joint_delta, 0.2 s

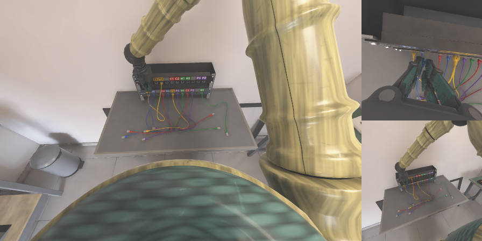R joints 131 -7 40 95 -54 -44 82, 745 158 174, 24 -4 -97, -17 -98 0, 11. Torso joints 735. Base. Head -3 54. Camera 123 -4 674, 59 -3 -81, -5 -100 0

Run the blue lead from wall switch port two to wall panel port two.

R495503503496502496490489 B500500500
